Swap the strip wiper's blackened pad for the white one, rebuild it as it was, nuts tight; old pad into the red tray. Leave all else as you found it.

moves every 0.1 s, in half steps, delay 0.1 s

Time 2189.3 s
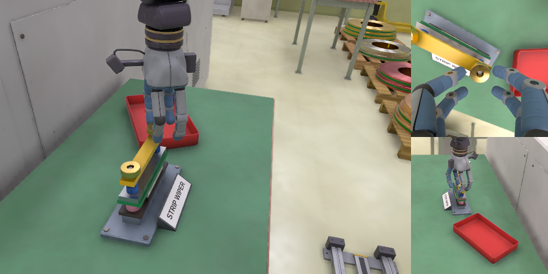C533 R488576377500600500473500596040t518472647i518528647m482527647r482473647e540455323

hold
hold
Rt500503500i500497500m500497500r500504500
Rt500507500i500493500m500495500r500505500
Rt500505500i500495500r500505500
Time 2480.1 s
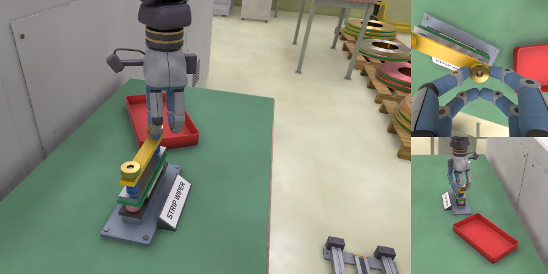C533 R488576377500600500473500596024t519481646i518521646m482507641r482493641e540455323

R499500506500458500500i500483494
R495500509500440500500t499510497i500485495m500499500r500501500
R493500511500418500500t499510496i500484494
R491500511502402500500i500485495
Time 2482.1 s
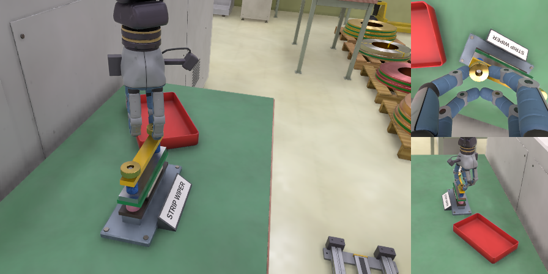C533 R479576374500600500543500410024t519480647i518520646m482507642r482493642e536457323

R505500493500460500500i501486495
Ri501487496
hold
hold
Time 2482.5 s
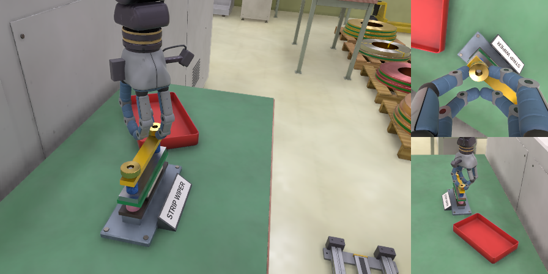C533 R480576373500600500558500418024t519480646i518520646m482508642r482493642e536457322

R500500500500506500500t500505498i500494498
R498500502500514500500t500500499i500499500m500500501r500501500
R498500504500528500500t500499500i500501500m500501500r500499500
R497500506500546500500
R497500510500574500500t500499500i500501500m500502500r500498500
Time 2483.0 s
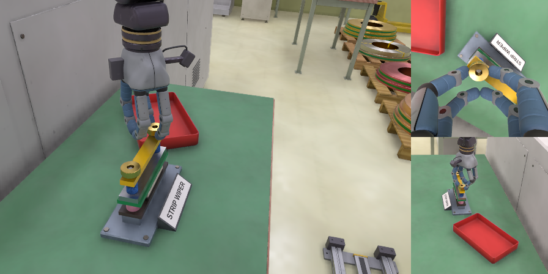C533 R479576374500600500546500411027t519478646i518521646m482508643r482493642e536457323

R498500514500600500500i500501500m500502500r500498500
R500500518498612500500t500496500i500505500m500506501r500494501
R502500518498616500500t500493500i500507500m500514503r500485503
R506500517498616500500m500515503r500484503
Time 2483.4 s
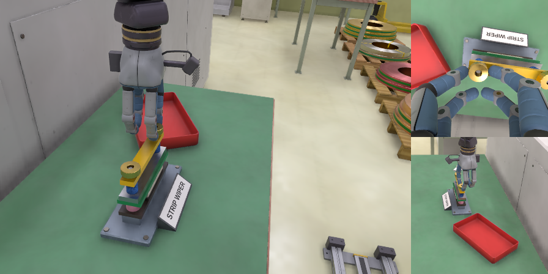C533 R479576376500600500489500401030t519476647i518522647m482510643r482490643e535458324

R510500515500616498500t500498500i500503500m500513503r500487503
R512500513500616498500r500492502
R513500509500616500500m500504501
R517500506498616500500
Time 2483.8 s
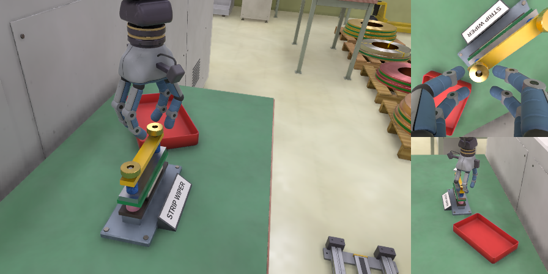C533 R481576380500600500415500448041t519471647i518528647m482526646r482474646e536458326

R519500504498616500500m500502500
R518502500498616500500r500499500
R516500496500616500500
R515500492500616500500
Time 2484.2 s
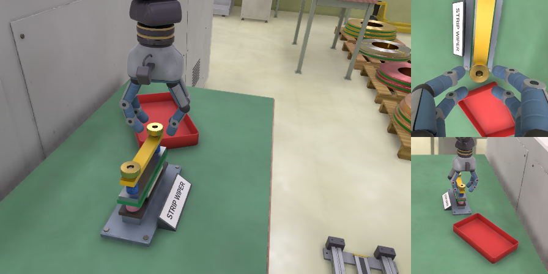C533 R484576380500600500403500526040t519471647i518528647m482528647r482472647e538457325

R515500490500616500500
R513500488498616500500
R508500485498616500500
R506500483498616498500
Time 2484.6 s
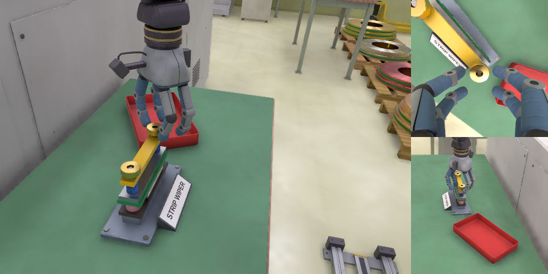C533 R487576378499600500444499583040t519471647i518528647m482528647r482472647e540456324

R502500482498616498500
R498502482498616500500
R496500482500616500500
R492500485500616500500
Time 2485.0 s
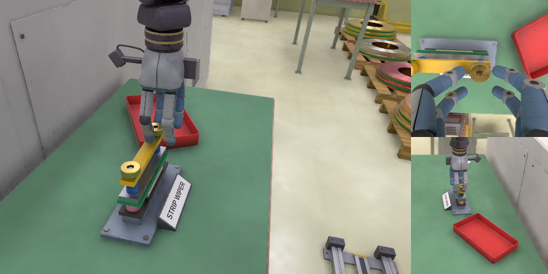C533 R487576374500600500531500595040t519471647i518528647m482528647r482472647e540455322

R488500487500616500500
R485500490498616500500
R485500492498616500500
R483500496498616500500
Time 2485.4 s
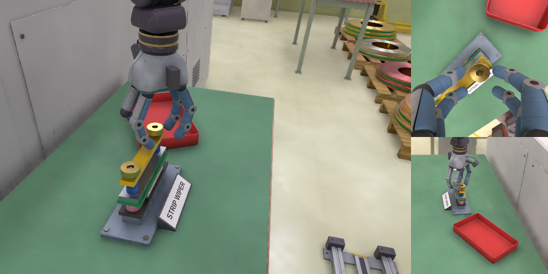C533 R485576372500600500586500551040t519471647i518528647m482528647r482472647e539455321

R482500498500616498500
R482500502498616498500
R484500504498608500500
R491500505500570500500
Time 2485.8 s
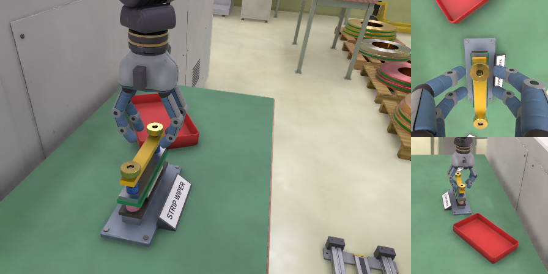C533 R482576372500600500593500464040t519471647i518528647m482528647r482472647e537456321

R496502500500528500500
hold
R500500500500500500500
hold
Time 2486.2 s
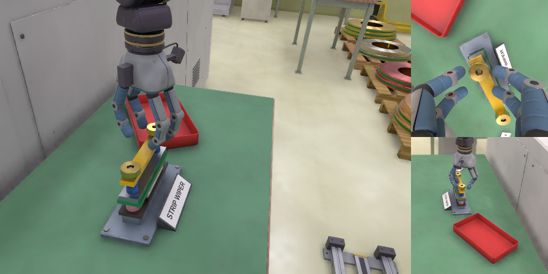C533 R481576372500600500583500445040t519471647i518528647m482528647r482472647e537456322

hold
Rt499502500i500498500m500498500r500502500
Rt499505500i500495500m500495500r500505500
Rt500508500
Rt500505500i500495500m500495500r500505500
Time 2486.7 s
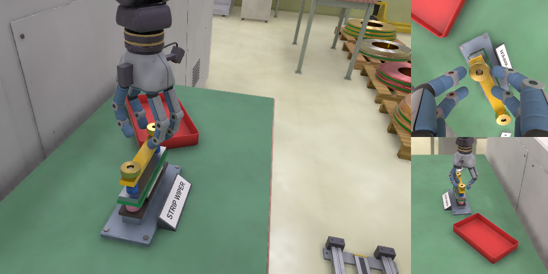C533 R481576372500600500583500445032t518476647i518524647m482525647r482475647e537456322

Rt500505500i500495500m500495500r500505500
Rt500504500i500495500m500495500r500505500
Rt500502499i500497499m500498499r500503499
Rt500506498i500491497m500493497r500508497
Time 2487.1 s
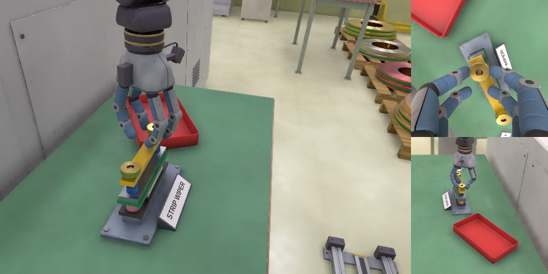C533 R481576372500600500583500445027t518479647i518522647m482520646r482481647e537456322

Rt500510496i500485494m500488495r500513495
Rt500512496i500484494m500487495r500513495
Rt500513496i500483494m500489497r500510497
R502500500500492500500
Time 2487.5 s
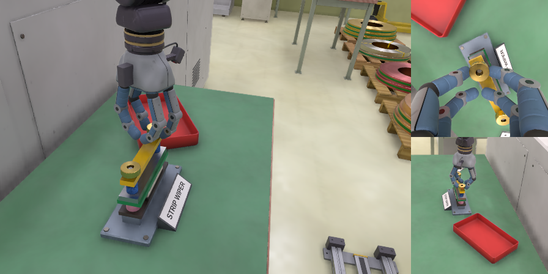C533 R481576372500600500583500445024t518480646i518521646m482508641r482493642e537456322

R504500498500478500500m500497500
R508500497500458500500t500511496m500499500r500502500
R510500497500438500500t500510497i500486496m500501500r500499500
R514500498502414500500t500509497i500488497m500502501r500498501
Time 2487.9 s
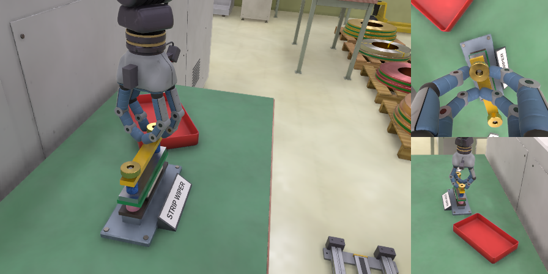C533 R482576372500600500595500469024t519480647i518520646m482507642r482493642e537456321

R516500498502394500500t499508497i500490497m500503501r500497501
R518500500500384500500t499507497i500490497m500504501r500496501
R516500502500382500500t499507498i500491497m500504501r500496501
R515498510500382502500
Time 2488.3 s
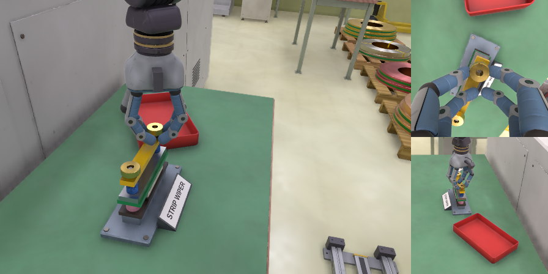C533 R485576372500600500590500544025t519480646i518521647m482511643r482489644e539455321

R512498515502380502500t500510497i500486496m500497499r500503499
R510500515502380500500t500511496i500483494m500494498r500507498
R508500515502380500500r500506498
R506500515500382500500t499510496i500485495m500498499r500502499
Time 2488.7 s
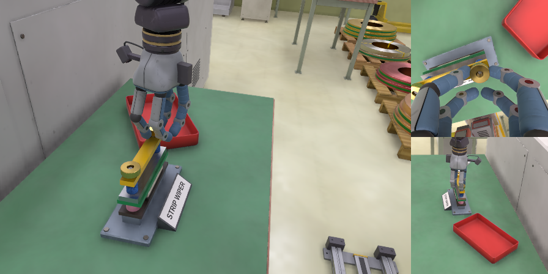C533 R487576374500600500538500592024t519481646i518521646m482508642r482492643e540455322

R500500518500382500500t499508497i501488496m500502500r500498500
R498500516502380500500t499507498i501490497m500504501r500496501
R496498517502380500500t499506498i501491497m500504502r500496502
R492500515502380500500t499508498i501489497m500501501r500498501
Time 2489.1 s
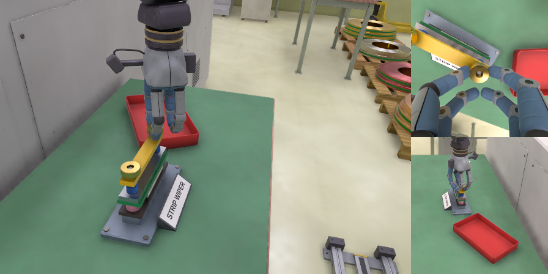C533 R487576378500600500449499586024t519481647i518521646m482510643r482490643e539456324

R489500513500382500500t499509497i501487496m500499500r500501500
R485500510500382500500i501487496m500498499
R483500508502380500500t499508497i501488496
R482500504502380500500t499507497i501490497m500501500r500499500
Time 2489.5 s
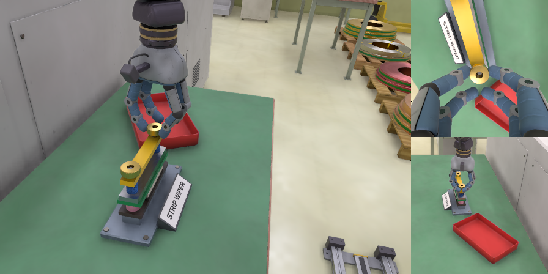C533 R484576380500600500402500521024t519480647i518520646m482510643r482491643e538457326

R482500498502382500500t499506498i501492498m500503502r500497501
R482498498502382502500i502492498m500503501
R483500494500380502500t499508497i502491497m500501500r500499500
R485500490500380500500i502491498
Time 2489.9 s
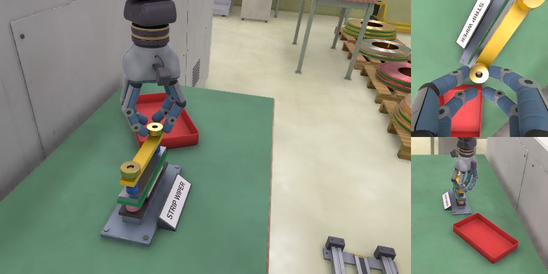C533 R481576379500600500419500442025t519479647i518520647m482512644r482488644e536458325

R486500487502382500500t499510497i502489497m500498499r500502499
R490498483502382500500t499511496i502486495m500495498r500505498
R492500483502382502500t499513495i502484494m500493497r500507497
R498500480500380500500t500512496i502484494m500495498r500505498
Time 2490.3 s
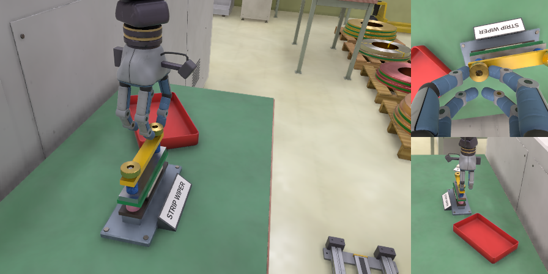C533 R479576376500600500487500401024t519480647i518520647m482508642r482492642e535458324

R500500482500384500500i502485495m500498500
R500500484500404500500t499511496i502486495m500500501r500500501
R505500489500430500500i502487496m500501501r500499501
R501500494500460502500t499510497i502489496r500498501
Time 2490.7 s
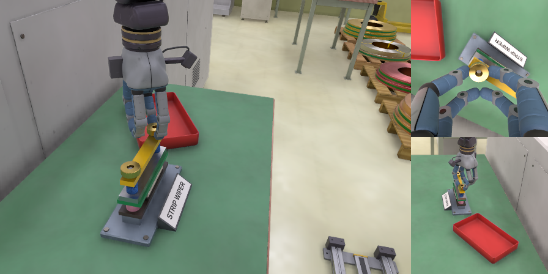C533 R479576373500600500552500415024t519480647i518520647m482508643r482493643e536457322

Rt499509497i502490496m500502500
Ri502491497m500503501r500497501
Rt499508497i502491497m500503501
Rt500506498i502493498
R500500500500506500500t500502500i501498500m500499500r500501500
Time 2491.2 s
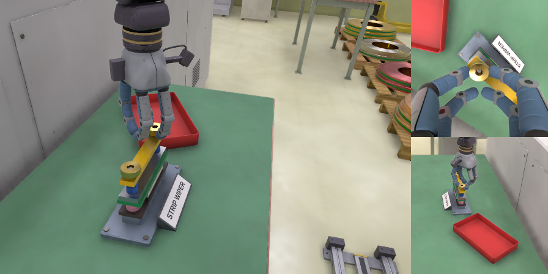C533 R480576373499600500558500418024t518480647i518520646m482511644r482490644e536457322

R500500500500514500500t500499500i500501500
R498500502500528498500m500499499r500501499
R497500506500544498500i500501500m500501500r500499500
R495500511500572500500t500500499i500501500r500498500
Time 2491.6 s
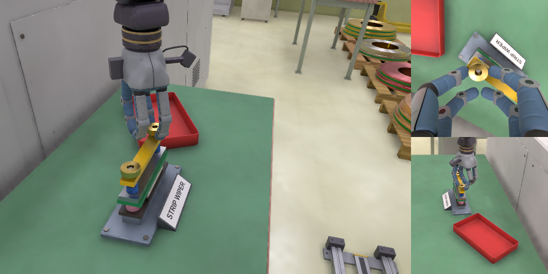C533 R479576374500600500541500409028t518477647i518521647m482510643r482491643e536457323

R498500514498598500500t500497500i500503500m500504500r500496500
R500500518498612500500t500493500i500507500m500511502r500489502
R502500518498614500500t500493500m500514503r500486503
R506500515500616500500t500496500i500504500m500513503r500487503
